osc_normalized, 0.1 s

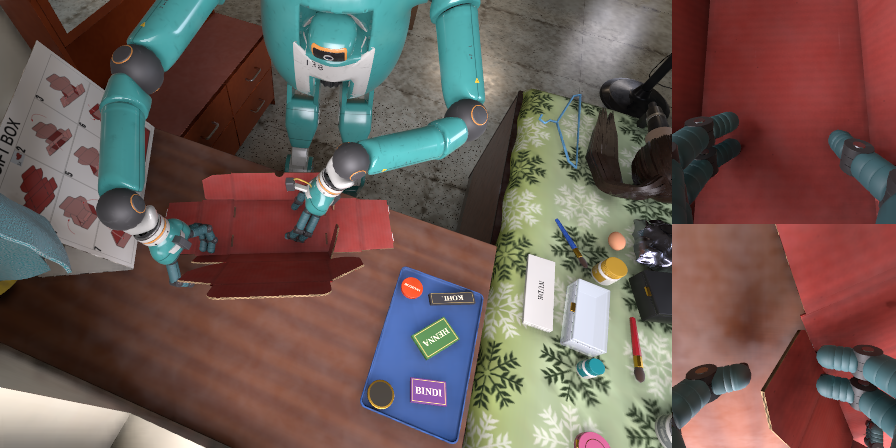R 623 -259 17, -3 36 -93, -96 26 13, 45, tips 0 -32 130, 12 30 131, -12 30 131. L 504 -68 23, 7 -48 -88, -100 -3 -6, 69, tips 0 44 146, 12 -43 147, -12 -42 147. Base. Camera 966 -8 796, -51 4 -86, -3 100 6

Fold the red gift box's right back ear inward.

[-0.024, 0.013, 0.020, 0.009, 0.040, -0.096, 0.29, 0.000, 0.000, 0.000, 0.000, 0.000, 0.000, 0.000, 0.000, 0.000, 0.000, 0.000, 0.000, 0.000, 0.000, 0.000, -0.14, 0.000, 0.002, -0.008, 0.000, 0.000, 0.000, 0.000, 0.000, 0.000, 0.000, 0.000, 0.000]
